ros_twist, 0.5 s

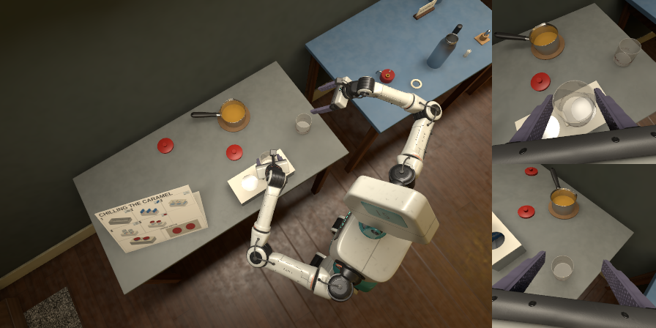R 511 -412 268, 62 16 -76, 25 -97 0, 112. L 551 -62 228, 43 -42 -80, -69 -72 1, 79. Base. Camera 256 346 1630, 25 -23 -94, -82 -56 -8

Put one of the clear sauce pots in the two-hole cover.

right_twist: {linear: {x: 0.000, y: 0.000, z: 0.000}, angular: {x: 0.00, y: 0.00, z: 0.00}}
right_gripper: {position: 0.112}
left_twist: {linear: {x: 0.088, y: 0.171, z: -0.060}, angular: {x: 0.04, y: 0.04, z: 0.15}}
left_gripper: {position: 0.076}
cmd_vel: {linear: {x: 0.000, y: 0.000}, angular: {z: 0.000}}
